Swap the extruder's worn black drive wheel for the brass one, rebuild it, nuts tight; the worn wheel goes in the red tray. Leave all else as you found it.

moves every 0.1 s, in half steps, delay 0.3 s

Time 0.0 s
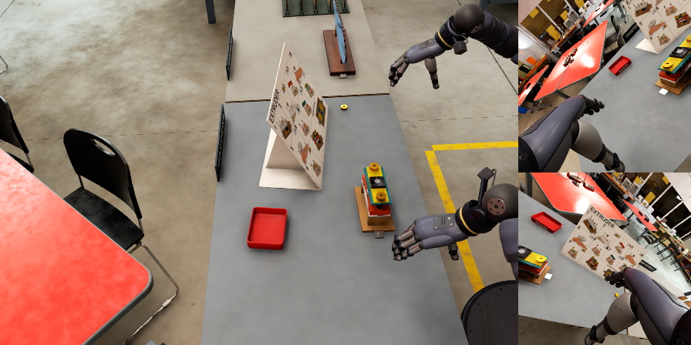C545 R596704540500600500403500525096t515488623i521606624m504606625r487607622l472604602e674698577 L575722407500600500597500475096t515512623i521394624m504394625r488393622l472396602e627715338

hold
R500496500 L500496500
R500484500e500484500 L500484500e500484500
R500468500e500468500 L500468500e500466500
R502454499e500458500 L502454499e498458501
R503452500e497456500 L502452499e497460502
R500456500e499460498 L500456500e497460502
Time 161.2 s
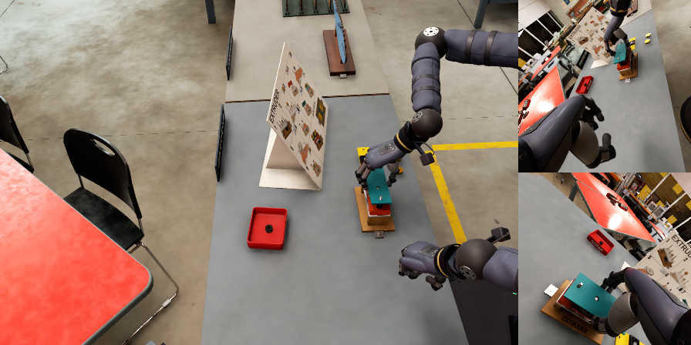C545 R564746483499600502400499500049t515514624i524577625m506577625r490542556l478542551e611685560 L572733399500600500557500418013t517473606i517432608m507457574r490460566l479461559e634651326

R498500498
R502500502t503522497i499490499r500501500
R502502502
hold
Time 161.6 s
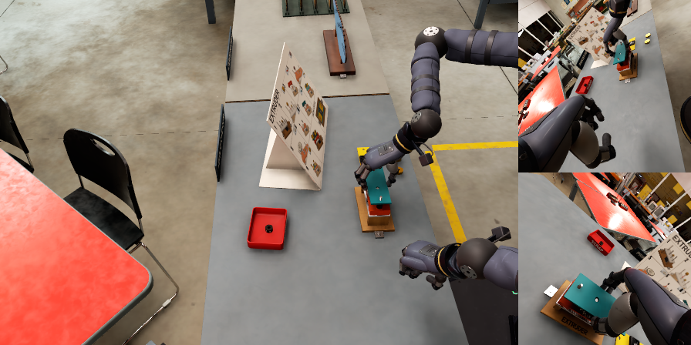C545 R563746482499600502400499500049t515513624i524576625m506576625r490542556l478542551e610685559 L572733399500600500557500418013t517473606i517432608m507457574r490460566l479461559e634651326

R500502502
hold
R500502500
hold
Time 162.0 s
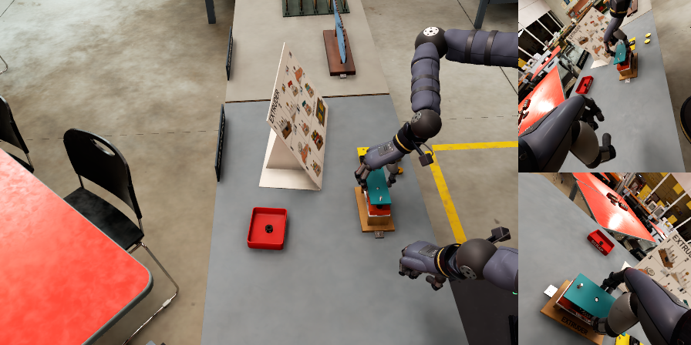C545 R564746483499600502400499500049t516513624i523576625m506576625r490543556l478542551e610685560 L572733399500600500557500418013t517473606i517432608m507457574r490460566l479461559e634651326

hold
Rt501511499i500495499m500495499
Rt499500500i500499500m500499500
R500500500t500499500i500502500m500501500
R500496500t500498500i500503500m500503500
R502486500t500497500i500504500m500504500
R502476500t500497500i500504500
R500466500t500499500i500504500m500504500r500499502l500499502
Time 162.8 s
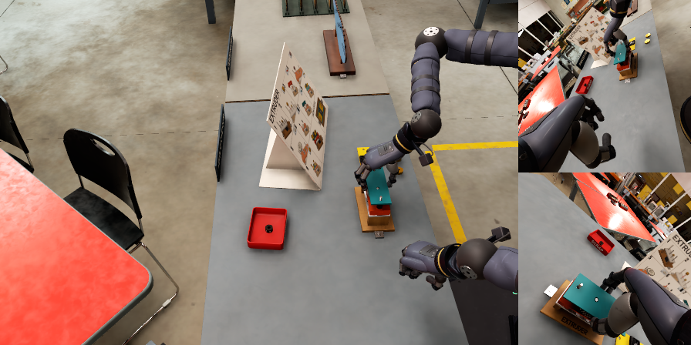C545 R564746483499600502400499500052t516510624i524577625m506577625r490543556l478542551e610685560 L572733399500600500557500418013t517473606i517432608m507457574r490460566l479461559e634651326

R500460504t500501500i500502500r500497504
R501456526498502498500t500502500r500498506l501498505
R502456552r500500504l500499504e531466547
R505474580498500500500r500500503l500500503e554474568
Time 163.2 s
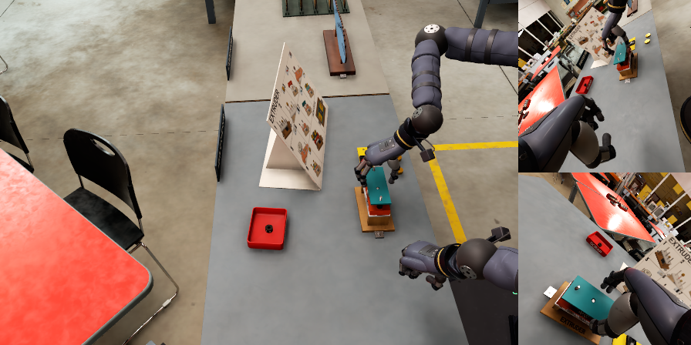C545 R564741483499600502400499500059t516508624i524582625m506581625r490543557l478542552e610683560 L572733399500600500557500418013t517473606i517432608m507457574r490460566l479461559e634651326

R507498600t499501500r500500502l500500502e571494574 L502498502
R508520608r500500502e578506570
R506534604r500500502e580506563
R505550594r500500502l501500501
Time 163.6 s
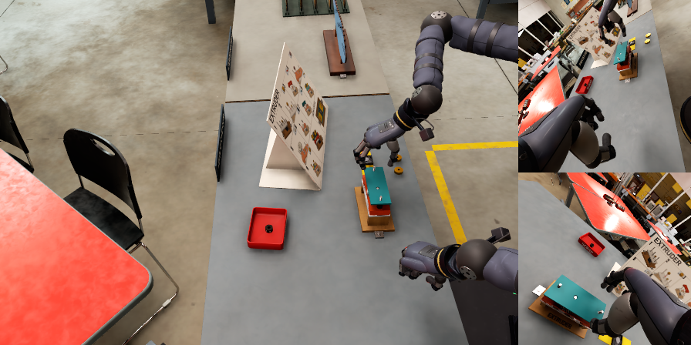C545 R564733493500600500400500500058t516510624i524583625m506583625r490541562l478540557e617678569 L572733398500600500557500418013t517473606i517432608m507457574r490460566l479461559e634651326

R504564584
R505576576
R504576570l500499501
R504562554
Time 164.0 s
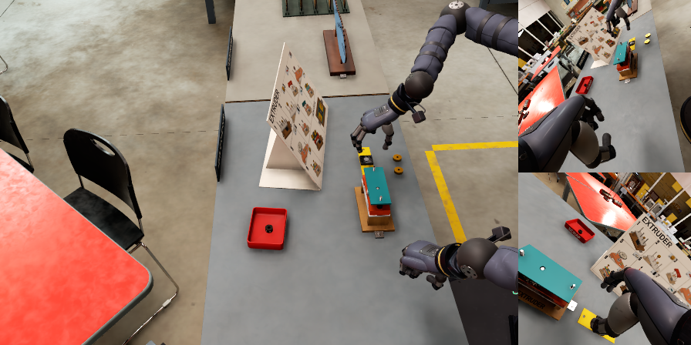C545 R566740515500600500400500500058t515510624i524583625m506583625r490541565l478540558e634679583 L572733399500600500557500418013t517473606i517432608m507457574r490460566l479461559e634651326

R502542536
R500522518
R501506506
hold
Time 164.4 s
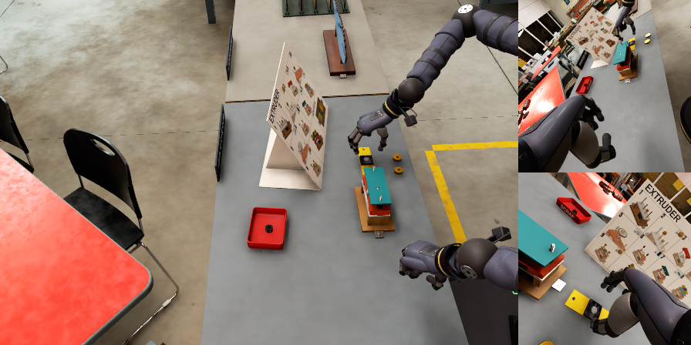C545 R566756530500600500400500500058t515510624i524583625m506583625r490541566l479539559e644685588 L572733399500600500557500418013t517473606i517432608m507457574r490460566l479461559e634651326

hold
hold
hold
hold
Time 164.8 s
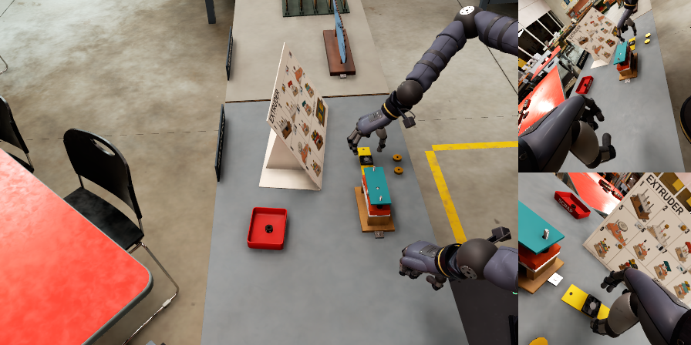C545 R567758533500600500400500500058t515510624i524583625m506583625r490541566l478539559e645686588 L572733399500600500557500418013t517473606i517432608m507457574r490460566l479461559e634651326

R500498498
Re494490499
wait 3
R502514500t500501500m500499500
R502528502t500507500i500497500m500497500
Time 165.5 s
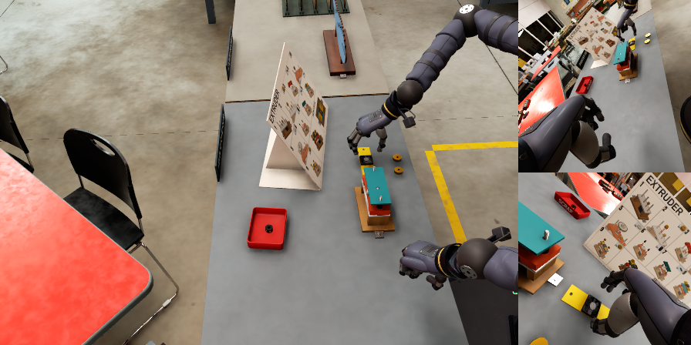C545 R567758532500600500400500500058t515510624i524583625m506583625r490541566l478539559e645685588 L572733399500600500557500418013t517473606i517432608m507457574r490460566l479461559e634651326

R500538502t500503500
R500540500t500505500m500497500
R500534500t501512499i499493500m500493499r500500498l501501498
R500524500t500504500i500498500m500498500r500499500l501500500
